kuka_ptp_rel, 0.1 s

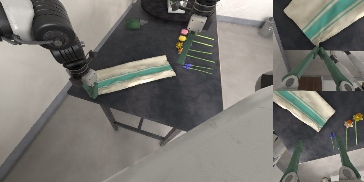R joints -10 126 42 118 -73 22 110, 480 -419 156, 0 0 -100, 59 -81 0, 124. L joints 136 1 -115 92 -65 16 128, 532 15 38, 0 0 -100, -80 -59 0, 0. Torso joints 429. Camera 189 -31 505, 49 -25 -84, -45 -89 0

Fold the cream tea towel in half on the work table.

L: PTP_REL {A1 -0.72, A2 -0.33, A3 -0.48, A4 -1.13, A5 0.29, A6 -0.24, A7 -0.71}
L: GRIP(0.3)
